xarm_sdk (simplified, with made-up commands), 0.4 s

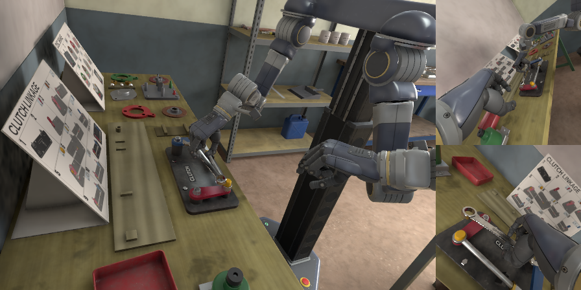R 486 51 83, 6 6 -100, 97 24 7, 5, tips 18 32 106, 19 60 109, 6 45 63, -10 43 56, -22 41 51. L 353 325 210, 26 -38 -89, -50 73 -46, 13, tips 15 -27 124, 16 -66 125, 6 -43 74, -10 -40 66, -21 -39 60. Base. Camera 741 653 527, -38 -77 -51, -92 36 15
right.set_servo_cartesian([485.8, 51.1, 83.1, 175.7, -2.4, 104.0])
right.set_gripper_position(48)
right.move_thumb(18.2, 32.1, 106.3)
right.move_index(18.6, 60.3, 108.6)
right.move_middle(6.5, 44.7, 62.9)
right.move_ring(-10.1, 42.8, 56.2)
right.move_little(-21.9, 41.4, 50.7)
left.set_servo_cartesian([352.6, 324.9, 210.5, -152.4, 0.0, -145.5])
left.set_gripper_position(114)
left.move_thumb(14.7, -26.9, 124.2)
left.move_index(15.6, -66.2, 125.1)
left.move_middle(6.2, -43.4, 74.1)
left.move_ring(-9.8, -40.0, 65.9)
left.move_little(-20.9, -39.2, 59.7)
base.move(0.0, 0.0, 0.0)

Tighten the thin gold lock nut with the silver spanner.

right.set_servo_cartesian([485.7, 58.0, 83.3, 175.8, -2.0, 104.0])
right.set_gripper_position(0)
right.move_thumb(17.9, 36.0, 103.5)
right.move_index(19.9, 52.5, 103.8)
right.move_middle(6.5, 44.2, 63.1)
right.move_ring(-10.6, 42.3, 55.8)
right.move_little(-21.5, 41.5, 50.6)
left.set_servo_cartesian([352.5, 332.7, 208.2, -152.1, -0.2, -145.5])
left.set_gripper_position(113)
left.move_thumb(14.8, -26.8, 124.2)
left.move_index(15.4, -66.5, 125.2)
left.move_middle(5.7, -43.6, 74.3)
left.move_ring(-9.8, -40.0, 65.5)
left.move_little(-21.4, -39.3, 58.9)
base.move(0.0, 87.3, 0.0)
